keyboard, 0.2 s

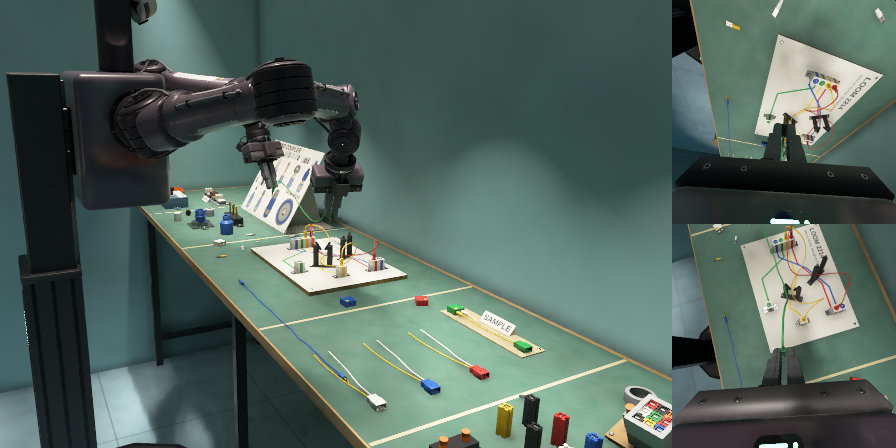R -6 315 1324, -13 89 43, 96 0 28, 7. L -178 312 1628, 29 90 -32, 75 0 67, 7. Base. Camera 526, 0 25 97, 100 -2 0

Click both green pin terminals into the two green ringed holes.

R> a3 r1 w4 x7 L> a3 f1 w5 x7 B -2 45 0.0
